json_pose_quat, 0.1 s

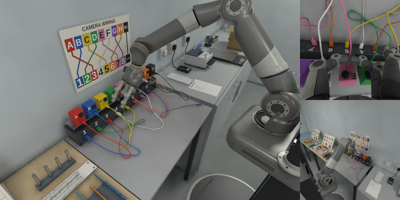R 671 278 994, 22 16 -96, -31 95 9, 0, tips 0 -13 159, 30 98 175, 0 8 160, -30 98 175. Base. Camera 1 726 1558, 59 -54 -60, -67 -75 1
{"arm": {"position": [0.671, 0.278, 0.994], "rotation": [0.123, -0.149, 0.979, 0.064], "gripper": 0.000, "thumb": [0.000, -0.013, 0.159], "index": [0.030, 0.098, 0.175], "middle": [0.000, 0.008, 0.160], "ring": [-0.030, 0.098, 0.175]}, "base": [0.000, 0.000, 0.000]}

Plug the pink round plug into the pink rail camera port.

{"arm": {"position": [0.671, 0.278, 0.997], "rotation": [0.130, -0.141, 0.980, 0.062], "gripper": 0.014, "thumb": [0.000, -0.024, 0.160], "index": [0.030, 0.119, 0.162], "middle": [0.000, 0.020, 0.160], "ring": [-0.030, 0.118, 0.163]}}
